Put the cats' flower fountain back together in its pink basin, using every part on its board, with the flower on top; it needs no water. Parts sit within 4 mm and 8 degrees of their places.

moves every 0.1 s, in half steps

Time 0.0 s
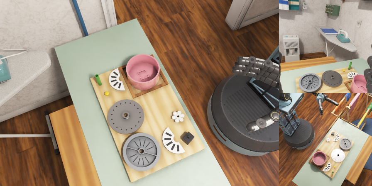C565 R573654320400507497497494600152t500408676i530590678m500590678r470590678e754670299

hold
Ri500503499r500503499
Ri500513494r500513494
Ri500520490r500520490
Ri500527483r500527483
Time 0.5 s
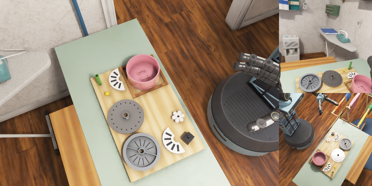C565 R573654320400507497497494600152t500408676i530606671m500590678r470606671e754670299

Ri500521485r500521485
Ri500514489r500514489
Ri500507494r500507494
hold
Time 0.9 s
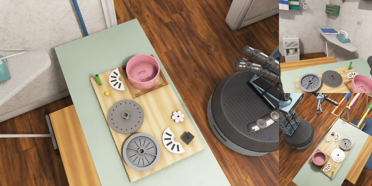C565 R573654320400507497497494600152t500407676i530624658m500590678r470624658e754670299

hold
R497510499501500497500t500504500m500497500
R493526500500500493500t500507500m500493500
R487538499500498481500t500510500m500490500e487454487
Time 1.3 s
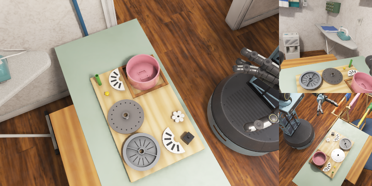C565 R572657320401511497496494600148t500413676i530625657m500584679r470625657e753669298

R485542498500498469500t500510499m500490499e476424480
R484540501501498460500t500509499m500490499
R486536500501498457500t500508500m500490500e455392476
R486534500501496452500t500507500m500490500e436424469
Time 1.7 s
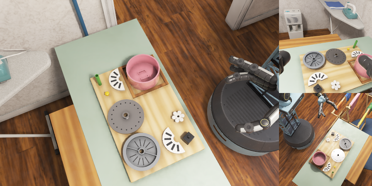C565 R569667319408539496493495600124t500424676i530625657m500571678r470625657e746650294

R484536501503496451500t500506500m500489500e426424468
R486536500504494453500t500507500m500489500e422400478
R484536501503494456500t500507500m500489500e418390485
R483538499503492456500t500508499m500489500e413396489
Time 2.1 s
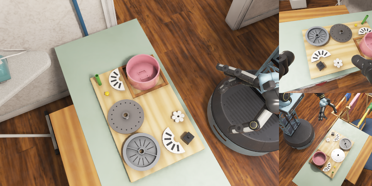C565 R566675319426567494488495599103t500431676i530625657m500558678r470625657e730632289

R482542497504492457500t500509500m500489500
R482544497505490459500t500509500m500489500
R482546497506490461500t500509500m500489500
R480550498506488464500t500509500m500488500
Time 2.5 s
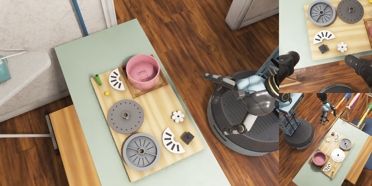C565 R563686319450586493480496598080t500441676i530625657m500544678r470625657e710616287

R480554498505486466500t500509500m500488500e400450502
R480558498507484470500t500509500m500495500
R479560497506482472500t500510500m500495500
R478564495505480478500t500511500
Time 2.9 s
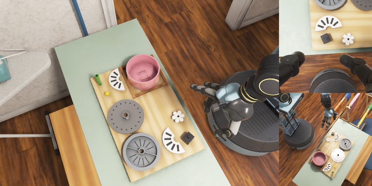C565 R559700318470595493467497594060t500452676i530625657m500536678r470625657e689609287

R477566498506480482500t500511500e422514492
R478566499505478485500t500503500e433522490
R480568498504476488500t500505499i500497502m500490498r500497502e436524493
R480568498505474492500t500502500i500500501m500499500r500500501e445526495
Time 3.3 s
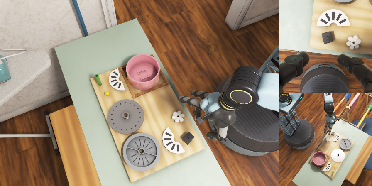C565 R555715318482598493451497587047t500459676i530623658m500530677r470623658e673613286

R482568497502474496500t500505500i500501499r500501499e450528496
R482566497501474497500t500502500i500502499m500501501r500502499e455530495
R482566497499472498500t500507499i500496504m500491498r500496504e455532495
R483568499500474500500t500503500i500500501m500502500r500500501e459536495
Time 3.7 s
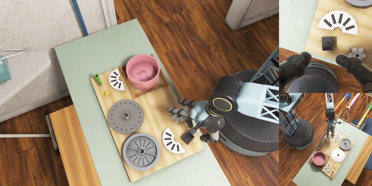C565 R551730317486599490433498575040t500464676i530623659m500527677r470623659e662620285

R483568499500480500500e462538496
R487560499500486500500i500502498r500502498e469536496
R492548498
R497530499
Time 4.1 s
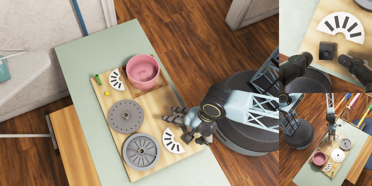C565 R548742317487599489427498568045t500465676i530623659m500533678r470622659e656627284

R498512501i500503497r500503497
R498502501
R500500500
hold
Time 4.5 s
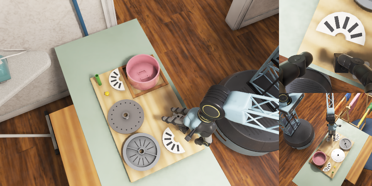C565 R548743317487599489427498569045t500465676i530622659m500533678r470622659e655628284

hold
R499500503t500499500
R495500508503508498500t500497500m500503500
R492500514507518493500
R489498516512530485500e481520500
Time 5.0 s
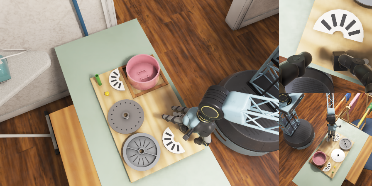C565 R548743318488599492430498572048t500463676i530622659m500535678r470622659e654629284

R489498516515540479500e468532501
R487500517516546473500e454532505
R487500517515550472500e439528512
R486500518511550469500e427524520
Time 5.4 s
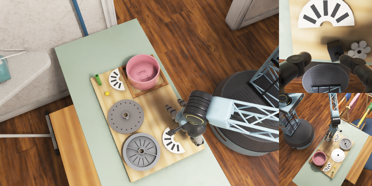C565 R545743322507600505460498592051t500462676i530622659m500536678r470622659e645635285

R486500518509550469500e414522528
R485500521506552468500e405520536
R487502520502552466500e404512543
R487502520498552466500e400512551
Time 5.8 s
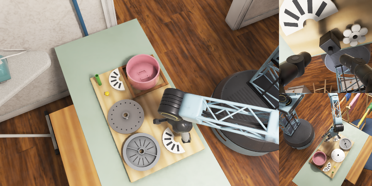C565 R543743326532595503498497600051t500462676i530622659m500536678r470622659e626639292

R486502523493552467500e401508557
R487504525490552469500e403504563
R489504524487552468500e409502566
R490504522484552470500e415502567
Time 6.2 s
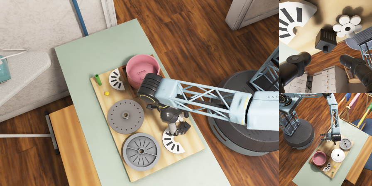C565 R541744330549586485532498595051t500462676i530622659m500536678r470622659e606641305

R489506524480552472500e420494571
R493510523480548475500e422476579
R496512519480542479500e430458584
R497514511484530486500e450470564
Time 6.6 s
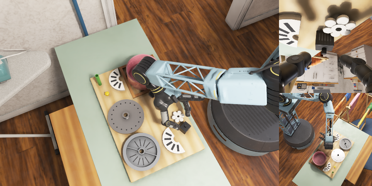C565 R540746335553570453567499574051t500462676i530622659m500536678r470622659e590636321

R499516506490518492500e470482542
R502514499496508498500e484486524
R502506499e491486515
hold
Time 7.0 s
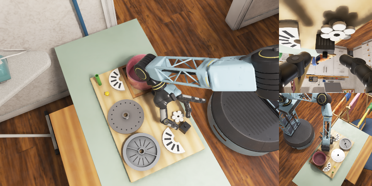C565 R540748335552566445573500569051t500462676i530622659m500536678r470622659e585633328

R500500500500500500500
hold
hold
R503494498507500507500
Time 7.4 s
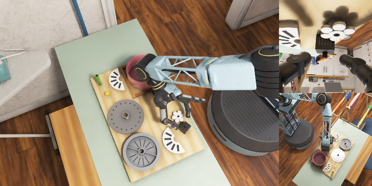C565 R540748335551566446573500568051t500462676i530622659m500536678r470622659e585633328

R507490493517498515500
R513486487528498525500
R512484485536496534500e588422438
R515484486541496538500e598394453
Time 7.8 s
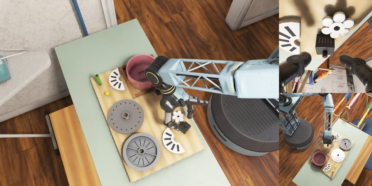C565 R541746333539582459572500570051t500462676i530622659m500536678r470622659e598622317

R515482486543496542500e605392460
R515482486544494543500e613402462
R515484483544494543500e615416466
R515486483543496542500e611438466
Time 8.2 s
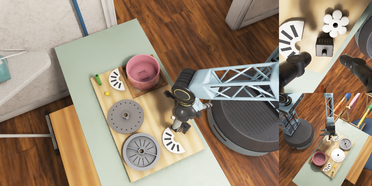C565 R544743331508599492569500572051t500462676i530622659m500536678r470622659e620601310

R514488484539498539500e604460463
R512496485529498531500e580480469
R510504489521498522500e557500471
R502506496512498511500
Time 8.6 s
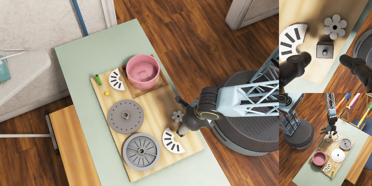C565 R546743329488599510568500574051t500462676i530622659m500536678r470622659e636595305

R502504499
R500504500503500501500
hold
R502500499
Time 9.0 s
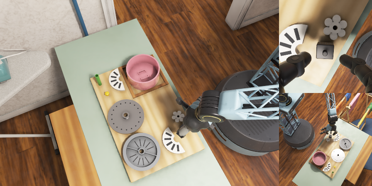C565 R546743328488599512568499574051t500462676i530622659m500536678r470622659e638597303

hold
hold
hold
R498514501
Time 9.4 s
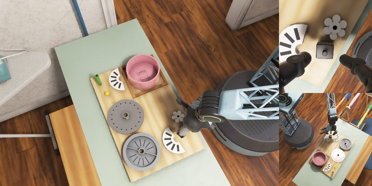C565 R546743328488599512568500574051t500462676i530622659m500536678r470622659e638597303

R498528504
R495536503
R497534502
R498528501
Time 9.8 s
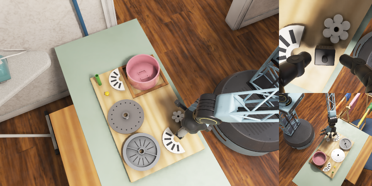C565 R545751329488599512568499574051t500462676i530622659m500536678r470622659e634601302

R500520500
R500510500
R500504500
R500502500
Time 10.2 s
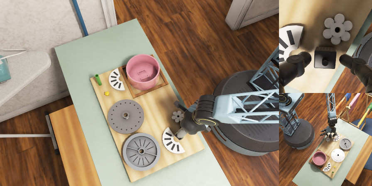C565 R545753329488599512568499574051t500462676i530622659m500536678r470622659e633602302

R500500500500502500500
R501500502
hold
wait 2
Rt500503500i500502498m500497500r500502498
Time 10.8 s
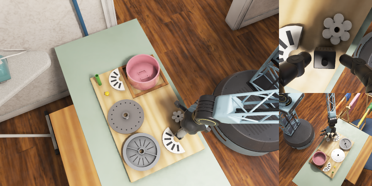C565 R545753329488599512568499573051t500462676i530622659m500536678r470622659e633602302

Rt500505500m500495500
Rt500505500
Rt500505500m500495500
Rt500505500m500495500
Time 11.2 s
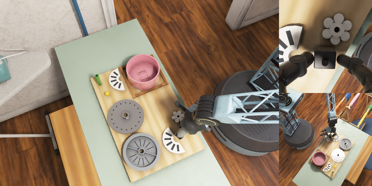C565 R545753329488599512568499573040t500467676i530621660m500530678r470621660e633602302

Rt500505500
Rt500501500m500499500
Rt500506498i500502498m500491497r500502498
Rt500512496i500498501m500481494r500498501
Rt500517494i500494505m500473490r500494504
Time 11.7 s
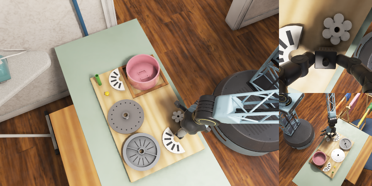C565 R545753329488599512568499573035t500470675i530618663m500528677r470618663e633602302

Ri500493505r500493505
Rt500517495i500494504r500495503
Ri500496503r500498501
Ri500499500r500501499
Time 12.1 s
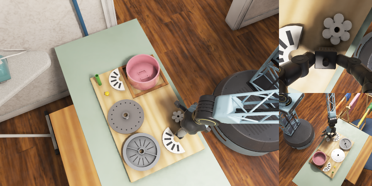C565 R545753329488599512568499573034t500470675i530607671m500528677r470605672e633602302

hold
R500488500
R500468500500498500500i500494503r500504497
R498442504500494500500i500492505
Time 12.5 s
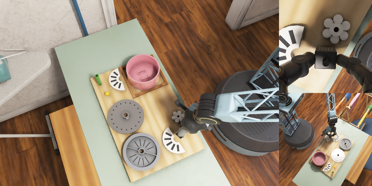C565 R545749329488599512567500574034t500470675i530605672m500528677r470603674e634600302

R491418513500490500500i500492504
R484402527499482498500e513436536
R473396540498472497500
R465398553500466496500i500496502
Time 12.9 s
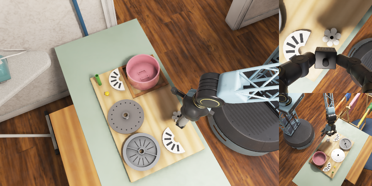C565 R541727336487599509554500584034t500470675i530598675m500528677r470601674e637586311

R458402561500464496500
R451412568500462496500
R446422579500462496500
R441434587501464497500
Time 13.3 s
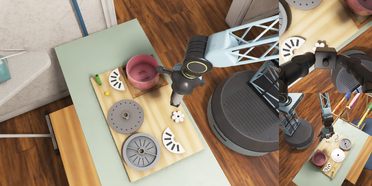C565 R530709352488599505528499596034t500471675i530595676m500528677r470601674e631572327

R437444589501464497500
R437460591500464496500e442490565
R432476595501464497500
R432494595501464497500e430516553
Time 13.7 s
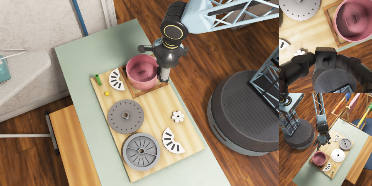C565 R516701372490599502500498600034t500471675i530595677m500528677r470601674e619569342

R435510592501466497500e426526551
R436530590502466499500e421534554
R442556584502464499500
R450578571502466499500
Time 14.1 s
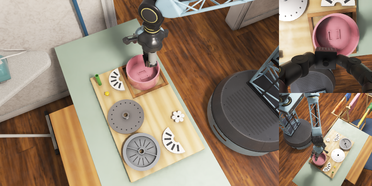C565 R502710391492600500473498596034t500471675i530595677m500528677r470601674e601577354

R462598552502472499500
R476606534502480499500
R488602515
R497590502499498503500
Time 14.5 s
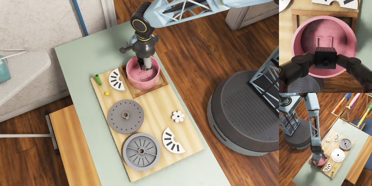C565 R498730398494600500461498592034t500471675i530595677m500528677r470601674e587590362

R501574497
R501560497
R501548497e486528492
R501534497e490522492
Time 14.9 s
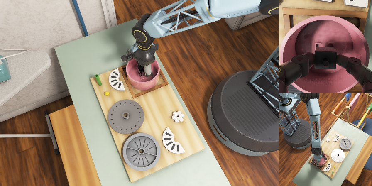C565 R498745397493600500461498592034t500471675i530595677m500528677r470601674e582597362

R501518497e495510496
Re497504499
R502502499
R502500499
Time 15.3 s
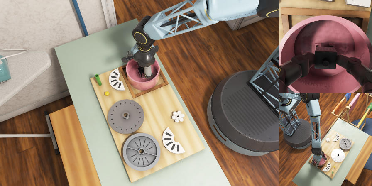C565 R498747397493600500461497592034t500471675i530595677m500528677r470601674e581599362

hold
hold
R500506500503498501500
R502512499504498500500
R502512499504498500500
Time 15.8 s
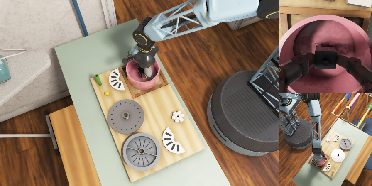C565 R498748397493600501460496592034t500471675i530595677m500528677r470602674e581600361

R500508500
R498506501
R497504499498500501500
R502504499495500510500
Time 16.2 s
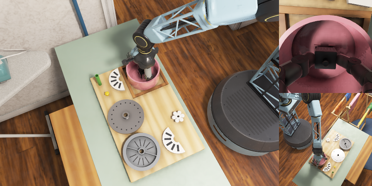C565 R498749397492600503460495591034t500471675i530595677m500528677r470603673e580601360

R508504502490500518500
R510502501492500514500
R505502497496500505500
R502502496494500499500
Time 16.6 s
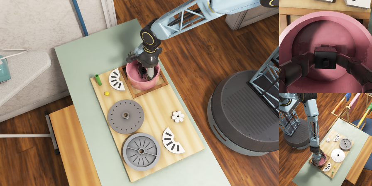C565 R499750397483599498460495592034t500471675i530595677m500528677r470604673e581595367

R501504502491500496500
R499508503491500496500
R498510501
R500508500
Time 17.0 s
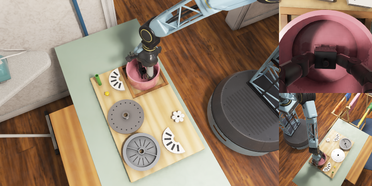C565 R499751398485599494460499592034t500470675i530595677m500528677r470605672e580595370

R500508500
R500508500
hold
hold
Rt500508498m500487496r500501500
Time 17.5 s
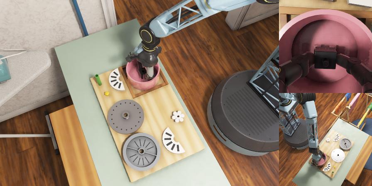C565 R499751398485599494460499592034t500470675i530595676m500527677r470606672e580596370

Rt500501500m500499500
Rt500499500m500501500
Ri500499500r500499500
Rt500499500r500501500
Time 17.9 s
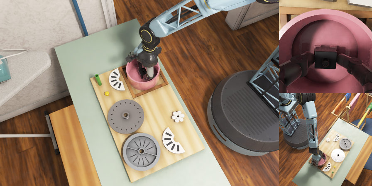C565 R499752398485599494460500592038t500469676i530596676m500530678r470605672e579596371

Rt500499500i500501500m500501500r500502499
Rt500496500m500504500
Rt500496500i500501500
hold
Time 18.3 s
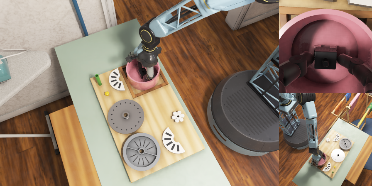C565 R499752398485599493460500592043t500466676i530598675m500533678r470608670e579596371

Rt500499500
Rm500499500
Ri500499500m500499500
hold
Ri500499501
Ri500499501
R500490500r500499501
R500472500
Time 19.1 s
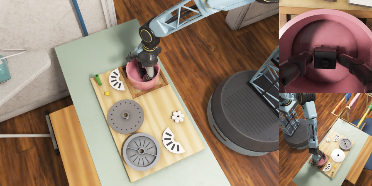C565 R499751398485599493460500592045t500465676i530598675m500533678r470607671e580596371

R500454500
R503446501i500513492m500501500r500509494
R500444493t500499500i500516491r500515489
R501448478500502500500i500516490r500511492
